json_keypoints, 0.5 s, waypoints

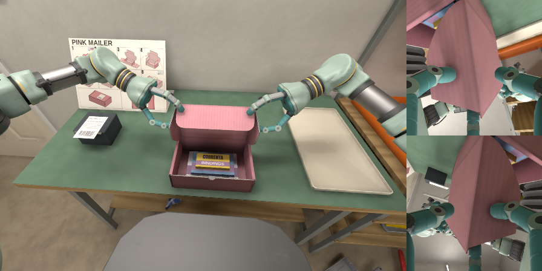R 515 -113 193, -22 85 -49, -97 -14 19, 57, tips 0 -37 145, 29 15 145, -35 21 146. L 516 114 193, -22 -84 -49, 97 -14 -19, 60, tips 0 38 146, 31 -17 145, -35 -22 146. Base. Head 4 46. Camera 105 6 534, 69 5 -72, 7 -100 0
{"right": {"points": [541.1, -214.8, 251.4, 552.6, -107.7, 186.0, 477.5, -118.7, 200.3], "thumb": [0.0, -36.8, 145.4], "index": [28.8, 14.8, 144.6], "middle": [-34.5, 21.4, 145.7]}, "left": {"points": [542.0, 214.9, 251.7, 555.0, 108.0, 185.4, 477.1, 119.3, 200.3], "thumb": [0.0, 37.6, 145.8], "index": [30.8, -16.6, 145.2], "middle": [-35.0, -22.2, 145.6]}, "base": [0.0, 0.0, 0.000], "head": [0.069, 0.802]}

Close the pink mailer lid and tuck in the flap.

{"right": {"points": [523.9, -203.8, 231.1, 513.1, -92.5, 178.9, 459.9, -112.9, 177.7], "thumb": [0.0, -32.9, 145.4], "index": [23.5, 13.5, 144.4], "middle": [-27.5, 16.1, 144.6]}, "left": {"points": [525.1, 204.7, 230.8, 514.9, 93.1, 179.2, 461.0, 113.3, 178.3], "thumb": [0.0, 31.0, 145.2], "index": [22.9, -13.2, 143.9], "middle": [-26.2, -15.7, 144.6]}, "head": [0.068, 0.802]}
